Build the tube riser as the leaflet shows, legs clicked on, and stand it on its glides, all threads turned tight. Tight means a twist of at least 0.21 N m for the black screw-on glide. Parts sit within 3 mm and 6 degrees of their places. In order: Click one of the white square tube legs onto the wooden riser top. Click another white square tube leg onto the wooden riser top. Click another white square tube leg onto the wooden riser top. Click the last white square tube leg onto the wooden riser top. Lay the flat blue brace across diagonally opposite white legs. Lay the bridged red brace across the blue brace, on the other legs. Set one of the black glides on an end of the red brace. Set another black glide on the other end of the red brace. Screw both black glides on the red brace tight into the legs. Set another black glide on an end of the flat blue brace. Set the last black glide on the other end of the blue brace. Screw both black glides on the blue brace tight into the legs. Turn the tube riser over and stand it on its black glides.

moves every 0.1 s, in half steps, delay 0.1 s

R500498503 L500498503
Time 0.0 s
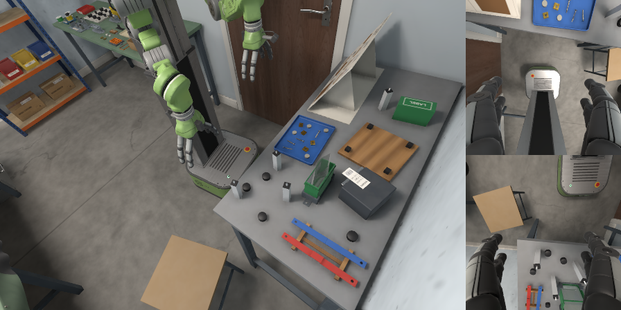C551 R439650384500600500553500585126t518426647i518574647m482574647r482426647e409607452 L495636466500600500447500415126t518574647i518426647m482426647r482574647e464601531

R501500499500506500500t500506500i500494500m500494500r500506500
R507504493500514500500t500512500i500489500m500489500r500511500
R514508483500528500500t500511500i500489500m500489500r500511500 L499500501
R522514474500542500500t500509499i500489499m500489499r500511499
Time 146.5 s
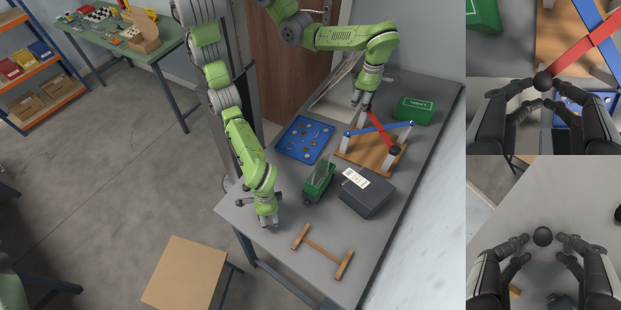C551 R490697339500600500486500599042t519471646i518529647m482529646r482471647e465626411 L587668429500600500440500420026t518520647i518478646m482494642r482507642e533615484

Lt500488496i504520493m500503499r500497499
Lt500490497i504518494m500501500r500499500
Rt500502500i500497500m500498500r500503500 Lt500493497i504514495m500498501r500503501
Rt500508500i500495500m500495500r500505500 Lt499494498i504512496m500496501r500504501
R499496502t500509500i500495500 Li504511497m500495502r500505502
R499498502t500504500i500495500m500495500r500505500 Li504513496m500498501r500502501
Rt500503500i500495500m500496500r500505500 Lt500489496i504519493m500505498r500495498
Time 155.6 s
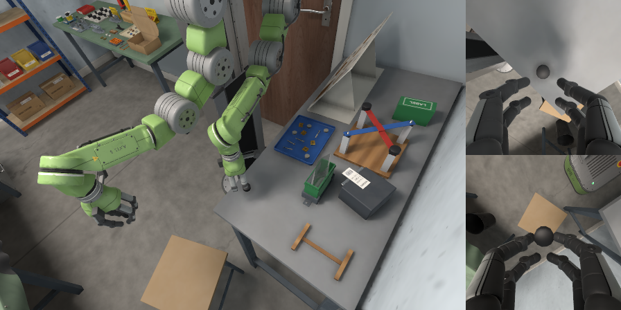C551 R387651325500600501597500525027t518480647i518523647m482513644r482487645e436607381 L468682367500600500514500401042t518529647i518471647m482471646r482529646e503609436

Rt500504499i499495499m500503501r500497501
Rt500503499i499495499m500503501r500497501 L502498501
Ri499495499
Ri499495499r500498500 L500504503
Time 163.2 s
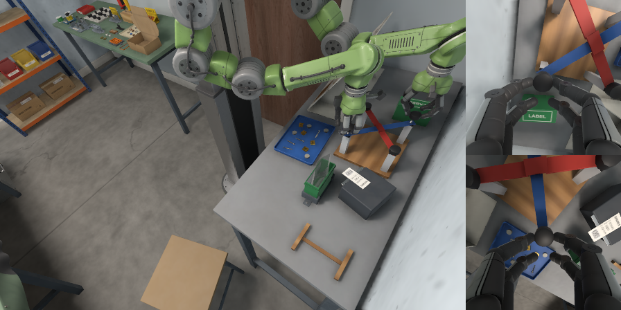C551 R563662398500600500499500400027t518480647i518523647m482518646r482483646e487608410 L622662407500600500413500548027t518520647i518477647m482483645r482516646e566618456

Ri499493498r500501499 Li500504499m500498501
R496498499t500508498i499488497m500494498r500505498 L497498500
Rt500512496i499482494m500489496r500511496 L494498501i500505499m500499500
Rt500515495i499477492m500485494r500515495
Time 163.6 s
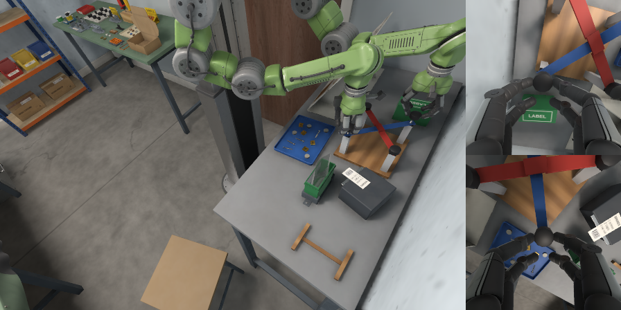C551 R563662398500600500499500400026t518480647i518522647m482513644r482487644e487608410 L622662407500600500413500548028t518520647i518477647m482481646r482518646e565618456

R497500500t500513496i499480493m500491497r500509497
Rt500510497i499485495m500501500r500500501 Lt500496498i500507498m500502499r500499499
Rt500508497i498488496m500505502r500495502 Lt500495498i500509497m500503499r500497499
R497500500t500506499i498492498m500508503r500492503 Lt500494498i500510497m500505499r500496499
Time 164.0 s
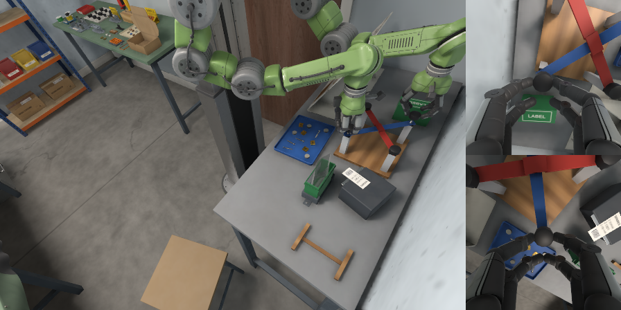C551 R563662398500600500499500400026t518480647i518522647m482508643r482492643e487608410 L622662407500600500413500549027t518520647i518477647m482482645r482517645e565618456

R497504500t500505499i498493498m500508503r500492503 L497502500t500490497i500515496m500508498r500492498
R496508502498500499500t500504499i498494498r500494502 L497506500t500486495i500520493m500513495r500487495
R496512502i498495498m500504501r500496501 L498510499t500487495i500519493m500510496r500490496
R495516504498500499500t500504499i499495499m500503501r500497501 L498510499t500490496i500514495m500502499r500498499
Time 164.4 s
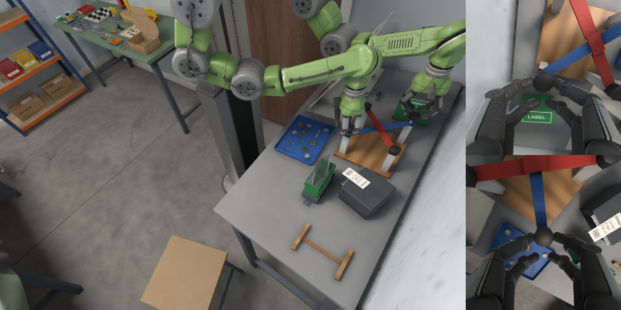C551 R563663398500600499499499400027t518480647i518523647m482516645r482485645e487609410 L622663407500600500413500548026t518520647i518478647m482491642r482508642e565618456

R496518502i499495499 L497512500t500493498i500511497m500495503r500505503
R497514500t500503499i499495499m500502500r500498500 L497514500t500494498i500509498m500493503r500507503
R497508500i499495499m500502500 L497512500t500495499i500507498m500492503r500508503
R497504500i499495499 L497508500t500496499i500506499m500494502
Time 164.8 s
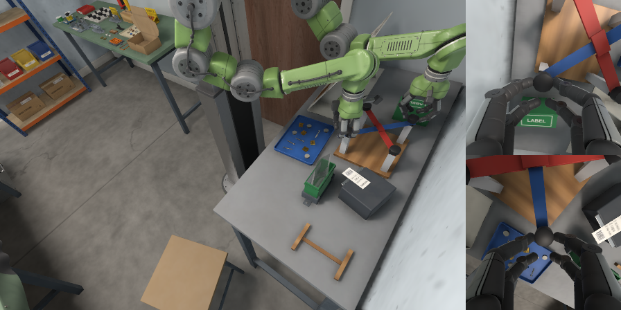C551 R562667398501600499499499400027t518480647i518523647m482518646r482482646e486610410 L622666406500600500413500548027t518520647i518478647m482487644r482513645e565619456

Ri499495499r500499500 L497504500i500505498m500495501r500505501
Rt500504499i499492498m500498500r500502500 Lt500496499i500505499
Rt500507498i499489497m500494499r500505499 Li500504499m500497501r500503501
Rt500508497i499488496m500493498r500507498 Lt500495498i500506498m500501500r500500499
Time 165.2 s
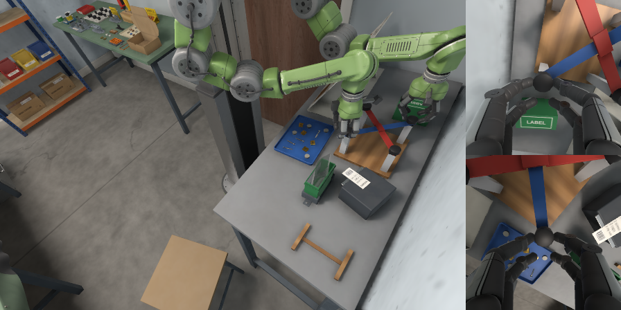C551 R562667398501600499499499400027t518480647i518523647m482518646r482482646e486610410 L622667406500600500413500549027t518521647i518477647m482482646r482517646e565619456

Rt500507498i499490497m500496499r500504499 Lt500492498i500510497m500505499r500496499
Rt500505498i499492498m500501500r500499500 Lt500492497i500511497m500506498r500494498
R498502503500526500500t500504499i499494499m500504501r500496501 L501500498500526500500t500490497i500514496m500507497r500492498
R500502510502572501500t500503499i499494499 L507500493500572500500t500491497i500512497m500503499r500496499
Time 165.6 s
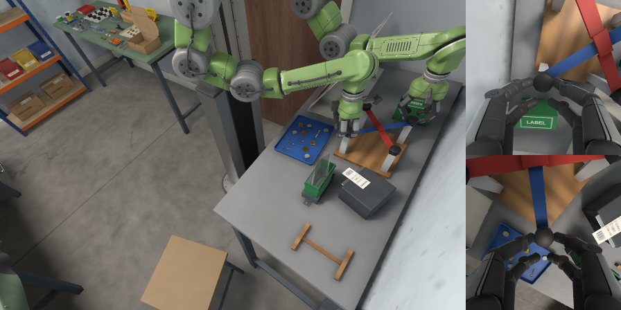C551 R562667398501600499498499400026t518480647i518523647m482514645r482486645e486611410 L622667406500600500413500550026t518520647i518478647m482486645r482514644e565619456

R504500512502608501500i499495499m500503501r500496501 L511498488500608500500t500493498i500509497m500499500r500501500
R507502515502622501500t500505498i499493498m500501500r500499500 L509498484502622501500t500495498i500507498m500496501r500505501
R511502512500626500500t500508498i499490498m500497499r500504499 L505500482500624500500t500495499i500506499m500495502r500506502
R512500511500626500500t500511496i499486496m500492497r500509497 L501498481500624500500t500496499i500506499m500495502
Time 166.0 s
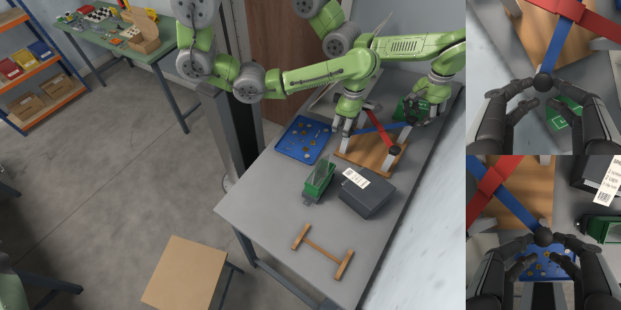C551 R564667401500600500432500427026t518479647i518522647m482517646r482483645e487613410 L624667404500600500470500595027t519520647i518478647m482486644r482514644e567617454

R513500506500626500500t501515495i499481493m500487495r500514495 L495498482500624500500t500494498i500507498m500499500r500501500
R515500503500626500500t501513495i499483494m500491496r500509496 L491500481500624500500t500493498i500509497m500502499r500498499
R516500499500626500500t501511497i499487496m500499500r500501500 L487500484500624500500t500494499i500508498m500501500r500499500
R515500496500624500500t500509497i499491497m500505502r500494502 L485498487500624500500t500493498i500510498m500502500r500498500
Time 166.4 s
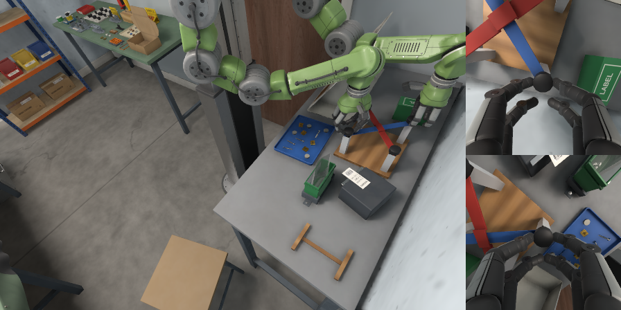C551 R568667402500600500402500517025t519480647i518521647m482508642r482493642e492616410 L624667400500600500563500578027t519520647i518478647m482485645r482515645e567615452

R513500492500624500500t500507498i499493498m500507503r500493503 L482498490500624500500t500492497i500511497m500502499r500497499
R511500488500624500500t500506498i499494498m500507502r500493502 L479498495500624500500t500494498i500509498m500501500r500499500
R508500486500626500500t500505499i499495499m500506502r500494502 L477498498500624500500t500495498i500507498m500498500r500502500
R504500483498626499500i499495499 L477498501500624500500t500496499i500506498m500497501r500504501
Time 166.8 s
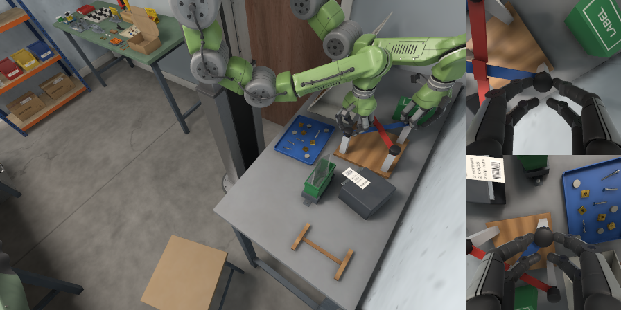C551 R571667400499600500450500587027t518480647i518522647m482515645r482486645e496618409 L620667398500600500600500502027t519520647i518478647m482486645r482514645e565615452

R500500483500624497500t500507498i499492498m500499500r500500501 L478500507500624500500i500505498m500496501r500504501
R495500482501624498500t500509497i499488497m500495499r500504499 L480498511500624500500
R493500483500624500500i498489497m500496498 L482498515500624500500t500493498i500509498m500502500r500498500
R489500485500624500500t500507498i498491498m500499500r500501499 L486498517502624501500t500491497i500512497m500506498r500494498
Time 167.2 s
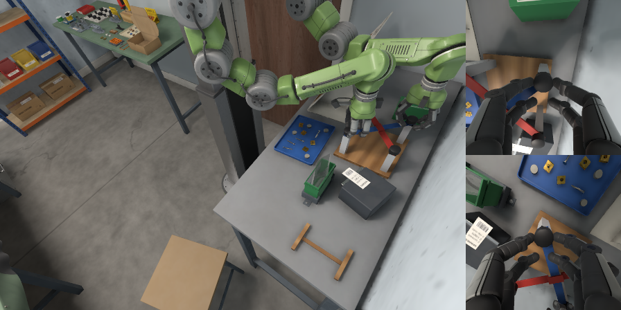C551 R571667396500600500535500594026t518480647i518522647m482513644r482487645e496620408 L616667399500600500565500424027t519521647i518478647m482482646r482517645e562616454

R486500488500624500500t501505498i498492498m500503500r500498500 L492498519502624501500t500490496i500513496m500507497r500493497
R484500489500624500500t501505499i498494499m500504502r500496501 L495498521500624500500t499491497i500510497m500504499r500496499e498506510
R483500493500624500500t500504499i499494499m500504501r500496501e491510499 L499498522500624500500t499493498i501508498m500499501r500501501
R481500496498624499500t500506498i498492498m500501500r500499500 L503498520500624500500t500494498i501507498m500496502r500504502
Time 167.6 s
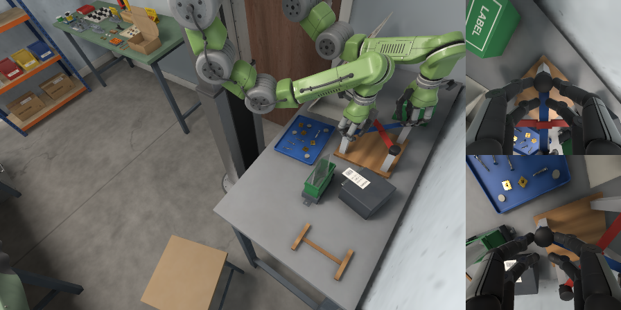C551 R568667393500600500594500533027t519480647i518523647m482516645r482484645e495623407 L615667403500600500484500401026t518521647i518479647m482488644r482512644e561617457

R480500501498624499500t500507497i499490497m500497499r500502499 L507498517500624500500t500495498i501505498m500495501r500505501
R480500503500624500500t500508497i498490497r500503499 L510500517500624500500t500495499i501504499m500495501r500505501e507498505
R484500506500604500500t500510497i498487496m500494498r500506498 L511498512500604500500t500496499
R489500505500570500500t500514495i498481493m500490496r500510496 L510498507502572501500t500492498i501508498m500502500r500498500
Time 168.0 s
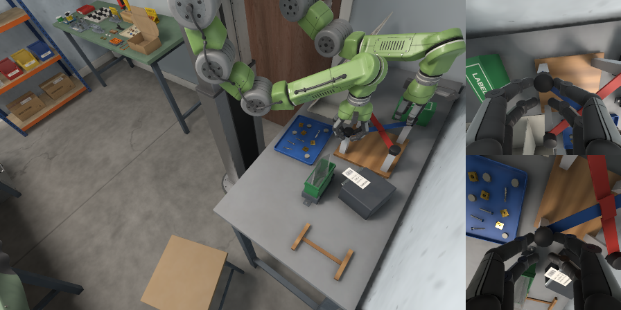C551 R565667394500600500591500459026t518480646i518522647m482514644r482486644e492625408 L617667406500600500420500439027t518521647i518478647m482483645r482516645e561615458

R495500504500544500500t500513496i498482494m500492497r500509497 L505498503502546501500t500488496i501513496m500508497r500492497
R495498504500536500500t500511496i498484495m500497499r500503499 L503498502500534500500t500486495i501516495m500511496r500489496
R495498504500534500500t500509497i498488497m500504502r500497502 L503498502498532499500t500488496i501514495m500507497r500493497
R495500504500534500500t500507498i498491498m500506503r500494503e500502500 L506500502500534500500t500491497i501511497m500499500r500501500e503472500
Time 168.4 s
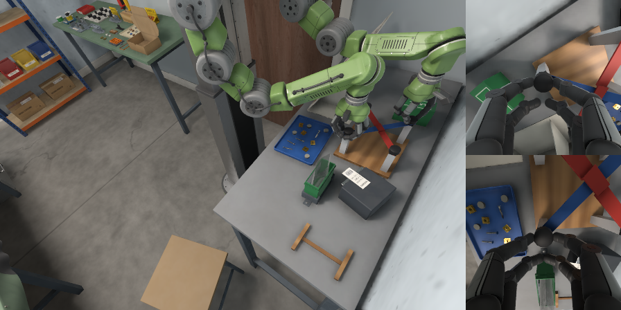C551 R564667395500600500571500429026t518480647i518522647m482508642r482492642e491627408 L619667407500600500404500472026t519521647i518479647m482491642r482508642e562614458

R495500504500534500500t500506498i498493498m500507502r500493502 L506498502500534500500t500493498i501508498m500494502r500506502
R495500504500530500500t500505499i498495499m500507502r500493502 L503498502500530500500t500494498i501505499m500492503r500508503
Rt500504499i499495499r500494502 Lt500495499i501504499m500493503r500507503
R497500500500506500500t500505499i499494499r500497501 Li501504499
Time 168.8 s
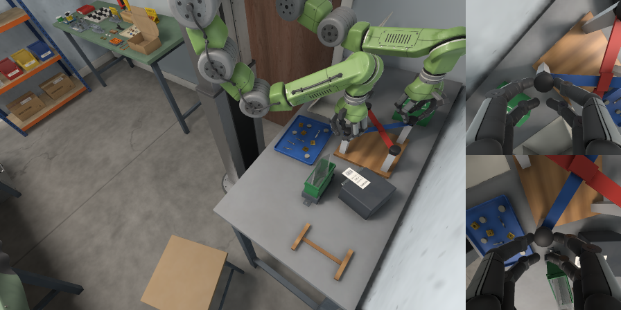C551 R563667395500600500556500417027t518479647i518523647m482516645r482485645e490627408 L620667407500600500400500491027t519521647i518478647m482485645r482515645e562604458

Rt500507498i499491498m500499500r500501500 Lt499493498i501507498m500501500r500499500
Rt500508497i498490497m500497499r500504498 Li501506498m500501499r500499499
Rt500505498i499494498m500498499r500502499 L499498502500502500500t500495499i501504499m500501500r500499500
R498498499t500501500i500499500m500501500r500499500 Lt500499500i500501500m500499500r500501500
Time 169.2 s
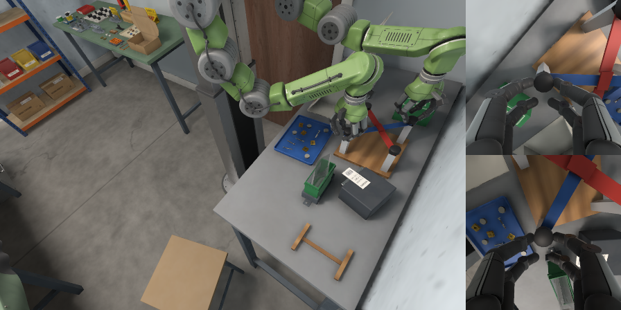C551 R563667395500600500555500417026t518480647i518522647m482515645r482486645e490627408 L620667407500600500400500491027t518521647i518478647m482484645r482515645e562604458

R498496499t500499500i500501500m500503500r500497501 L499496502t501501500i500499500m500498501r500502501
R497494500t500498500i500502500m500504501r500496501 L497492500t500502500i500498500m500497501r500503501
R500492500500486500500t500498500i500503500m500504501r500496501 L494492501500484500500t500502500i500498500m500496501r500504501
R505494493500442500500t500498500i500503500m500504501r500496501 L488494499500442500500t500502500i500497500m500496500r500504500
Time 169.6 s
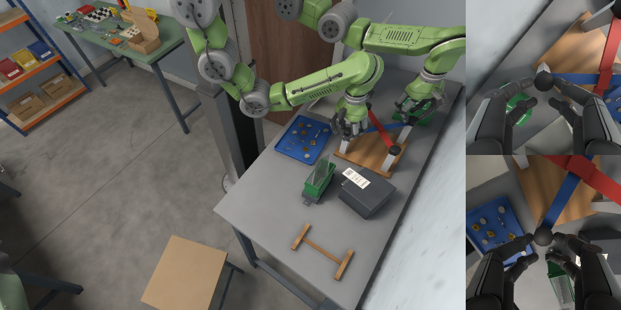C551 R563667395500600500556500417030t518477647i518524647m482517645r482483645e490627408 L620666407500600500400500491031t519523648i518477647m482482646r482517646e562602458

R510496490500400500500t500495500i500505500m500507501r500492501 L483498496501400498500t500505499i500495500m500493500r500507500
R513498492500380500500t500496500i500502500m500507501 L481498492501380498500t500504499i500497500m500494500r500507500
R516498494500376500500r500494501 L482498487500376500500t500502499m500495500
R516500499500376500500m500504500 L486498485500378500500
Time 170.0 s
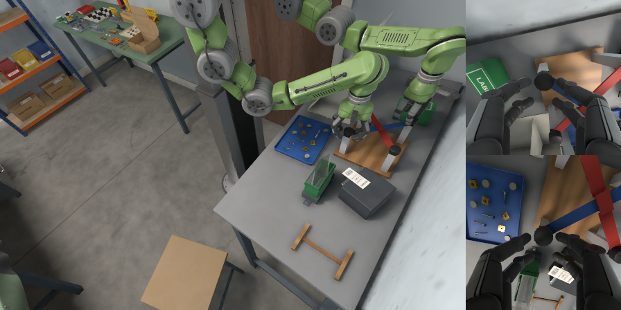C551 R566666393499600500598501482038t518473647i518528647m482525646r482475646e493624407 L616666405500600500437500423039t519528647i518473647m482475646r482525646e560606458

R516500501500378500500m500502500r500498500 L492500484501378498500m500498501
R515498506500378500500 L495498482501376498500r500501501
R515498510501376498500 L498498482498376499500t500499500
R511498515501376498500 L503498482498376499500
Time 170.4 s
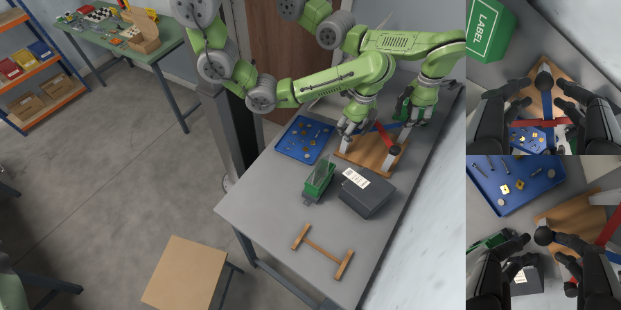C551 R569666394499600500584501555038t518473647i518527647m482526646r482474646e496622407 L616666402500600500508501400039t519528647i518473647m482473647r482526647e561607457

R507500517500376500500 L506498485500376500500
R505498518500376500500 L509498487501376498500
R502498518500376500500 L511498488501376498500
R496498519500378500500 L513498492500378500500
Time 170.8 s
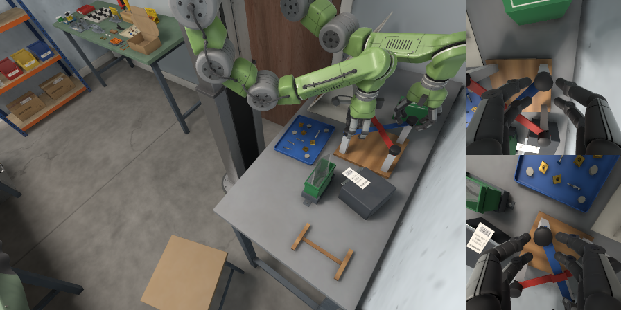C551 R571666398499600500501500600038t518473647i518527647m482526646r482474646e497620408 L618666399500600500587500451038t519527647i518473647m482473647r482527647e563609453

R492500519500378500500 L517498497498376499500
R489498516500378500500 L516498501500376497500
R485498514500378500500 L515498506501376498500
R482500512500376500500 L514498508500378500500
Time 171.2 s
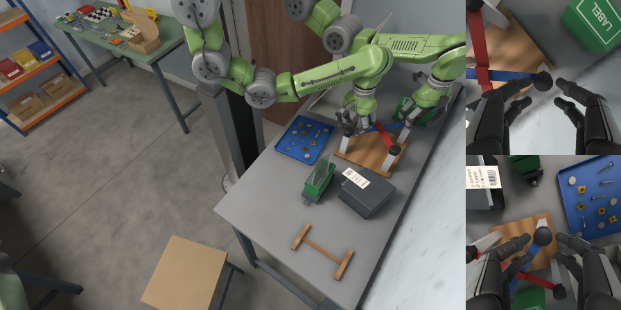C551 R570666401499600500432500573038t518473647i518527647m482526646r482474646e495618409 L621666398500600500597500525038t519527647i518473647m482473647r482527647e565610452

R481500509500376500500 L512500511500376500500
R479498505500378500500 L510498514500378500500
R480498501500376500500 L507498517501376498500
R479500495502376501500 L503498520501376498500
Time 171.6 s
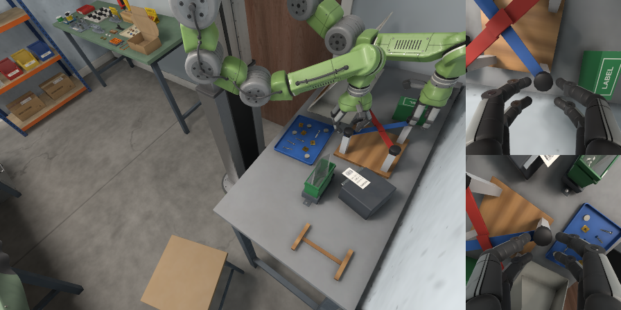C551 R566666402500600499401500484038t518473647i518527647m482526646r482474646e490616410 L624666401500600500533500594038t519527647i518473647m482473647r482527647e567611453

R481498492502376501500 L499498519500376497500
R482498490500378500500 L495498518498378499500
R485498487500378500500 L490498518500378500500
R490500483500378500500 L489498516500378500500
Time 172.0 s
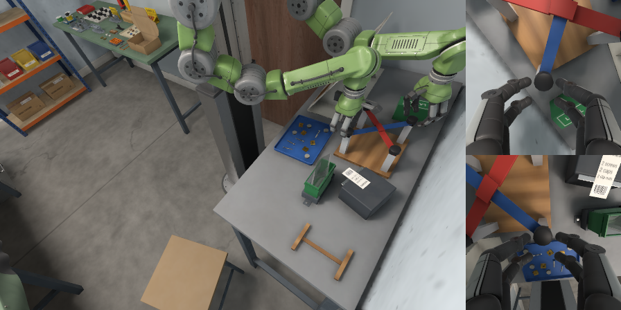C551 R563666400500600500440500420038t518473647i518527647m482526646r482474646e488614410 L624666404500600500459500591038t519527647i518473647m482473647r482527647e566614455

R494500484500390500500 L486500512500390500500
R496500492500434500500 L490500508500434500500
R497498498500476500500
hold
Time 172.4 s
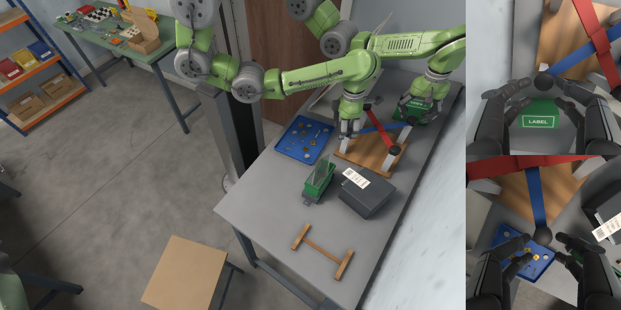C551 R562666398500600500497500400038t518473647i518527647m482526646r482474646e486612410 L622666406500600500414500550038t519527647i518473647m482473647r482527647e565616456

L497498500500500500500
hold
hold
R497504500t500505499i500495499m500497500r500503500 L499502502t500496500i500505500m500505500r500495500
R497508500t500506499i500494499m500496500r500505500 L498506503t500495500i500506500m500506500r500494500
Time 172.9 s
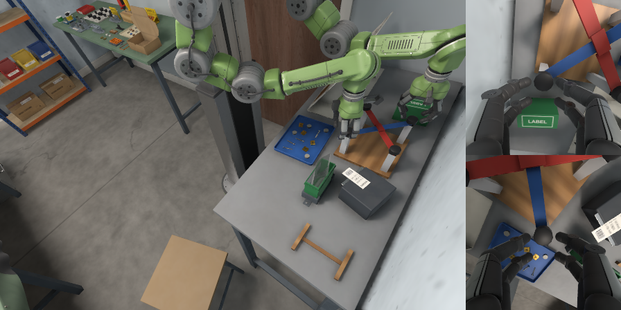C551 R562666398500600500497500400037t518473647i518527647m482526646r482474646e486612410 L622666406500600500414500550036t519526647i518474647m482474647r482526647e565616456

Ri500494499m500496500 L496506502t500495500i500506500m500506500r500494500
R500500500t500504500i500495500m500496500r500504500 L497502500t500499500i500503499m500503499r500497499
Rt500507498i500489497m500490497r500510497 Lt500489496i500518493m500517493r500483493
R499498502500508500500t500524489i500465483m500466484r500534483 L498498499500508500500t500476489i500536482m500534482r500466482
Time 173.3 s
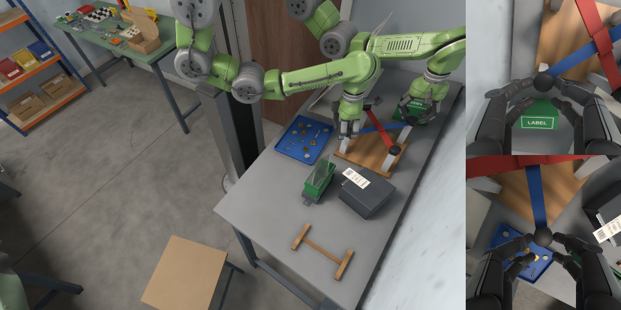C551 R562667398500600500497500400028t518478647i518523647m482522646r482479646e486612410 L622667406500600500414500550029t519522647i518477647m482480647r482520647e565617457

R500498507500548500500t500538477i500449463m500451465r500549465 L503498495500548500500t500468483i500545472m500541474r500459474
R502498514498594499500t500538476i500449462m500460469r500540469 L507498490500594500500t500471485i500542475m500526484r500474484
R506498516498618499500t501535481i500453469m500471481r500529481 L508496486500618500500t500473487i500539479m500522488r500478488
R508498516498624499500t501531485i500457475m500476486r500524486 L504496483500624500500t499476489i500536482m500518491r500482491
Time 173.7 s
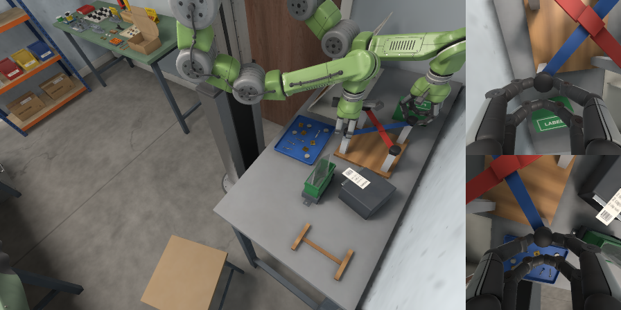C551 R563667400499600499446499416024t518481645i518520646m482505639r482496639e487614410 L624667405500600500452500587024t519520645i518479646m482495640r482505640e566615455

R512496514501624498500t501528487i500459478m500478489r500521489 L500496483500624500500t499478491i500534485m500516493r500484493
R515496510501624498500t500526489i500462481m500481490r500519490 L497496483500624500500t500480493i500530487m500513494r500487494
R515498506500624500500t500523491i500466484m500484492r500515492 L493498483499624502500t500482494i500528489m500510495r500490495
R516498501498622499500t500519493i500471488m500489495r500511495 L489498485499624502500t500485495i500523491m500507497r500493497
